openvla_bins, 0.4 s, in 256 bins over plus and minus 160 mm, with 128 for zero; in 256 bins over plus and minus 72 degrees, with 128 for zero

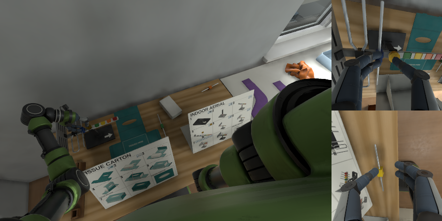R 455 242 870, -5 40 91, 36 86 -36, 36, tips 0 -27 145, 12 26 147, -12 26 146. L -456 88 828, 13 44 89, 91 -40 7, 23, tips 0 21 145, 12 -19 146, -12 -19 147. Base. Camera 1708, 0 -50 -87

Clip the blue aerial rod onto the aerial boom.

128 128 128 128 128 128 72 128 128 128 128 128 128 128 128 128 123 136 136 128 128 128 49 128 128 128 128 128 128 128 128 128 128 128 128
